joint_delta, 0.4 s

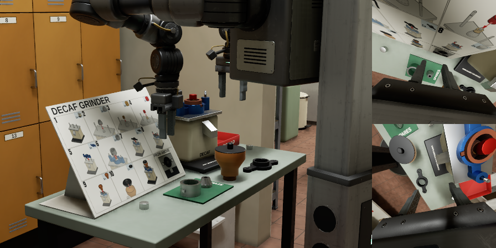R joints 103 16 -109 123 -70 3 -81, 417 -119 233, 0 0 -100, 100 9 0, 73. L joints 92 22 -113 122 -70 -10 -146, 404 156 151, 0 0 -100, 42 -91 0, 39. Torso joints 795. Base. Camera -814 1095 510, 75 -62 -21, -64 -77 0

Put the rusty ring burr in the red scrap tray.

R535421497295502603350500 L502501501501499502501500 T498 B500500500
